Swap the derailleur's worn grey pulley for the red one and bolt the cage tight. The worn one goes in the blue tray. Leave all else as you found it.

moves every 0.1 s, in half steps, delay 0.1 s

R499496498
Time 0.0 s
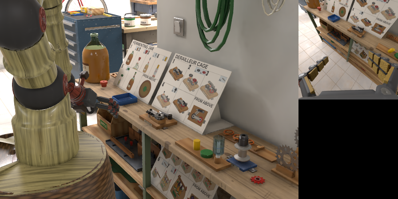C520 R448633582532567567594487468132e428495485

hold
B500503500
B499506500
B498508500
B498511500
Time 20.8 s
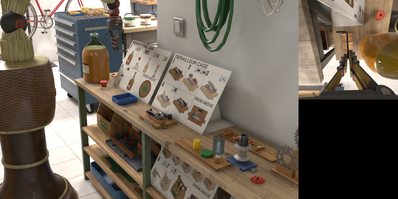C520 R440620844502600501414503448004e375498775

R500410487500528500500
R498430490499542503500
R498444490501550502500
R498452490506554500500
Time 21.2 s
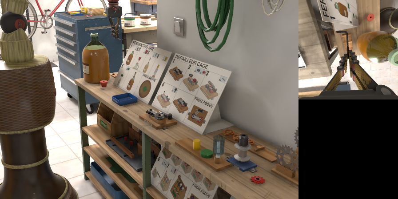C520 R440604842502600501405502468004e372492771

R498454488514554497500
R494454485518554496500
R494452483519554495500
R494454483520552497500
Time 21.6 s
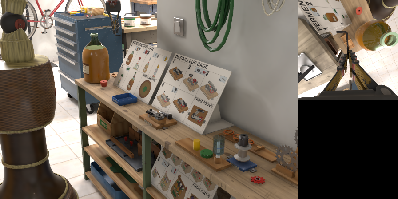C520 R440596840506599509400505505004e367485763

R493458481521550499500
R492462479522550502500
R491462476522552502500
R489464470523552504500
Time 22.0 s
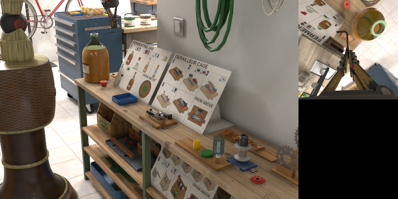C520 R439588837511597521409502541004e360479754

R486466469523550504500
R486472467524548506500
R487476464524548508500
R485482461527548509500
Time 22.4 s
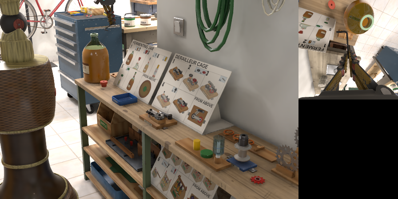C520 R437583831517593531429490569004e352474744

R485482461528548511500
R485488459528548513500
R485488459526546514500
R485492459527544516500
